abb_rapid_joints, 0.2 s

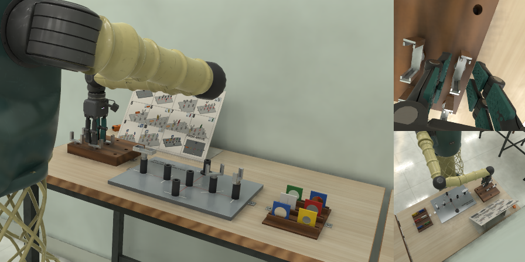R joints 76 11 84 98 75 84 -6, 618 190 71, 0 -1 -100, -100 -7 0, 36. Torso joints 822. Base. Camera -590 -911 590, 84 47 -28, 51 -86 9
MoveAbsJ [75.7,10.8,83.7,97.6,74.9,83.5,-5.6], vmax, fine, tool0;
g_MoveTo 35.8;
Set_torso [822.1];
Set_base [0.0,0.0,0.0];

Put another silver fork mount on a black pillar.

MoveAbsJ [75.0,10.9,82.9,97.2,73.9,82.3,-5.8], vmax, fine, tool0;
